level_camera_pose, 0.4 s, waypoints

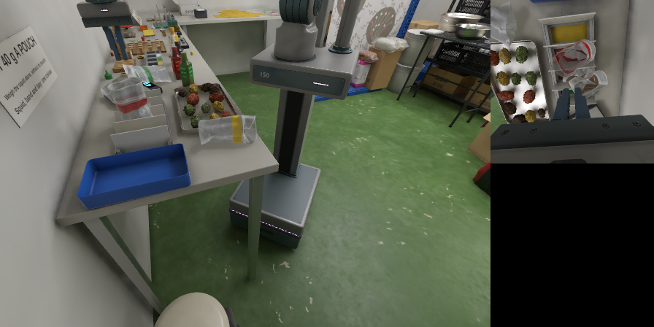R -345 185 666, 0 100 0, -94 0 -33, 8. Base. Camera 1236, 0 66 75, 100 0 0
R414546416500600500406500467008 B500500500

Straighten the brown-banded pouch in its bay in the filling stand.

R413546421500600500406500466009
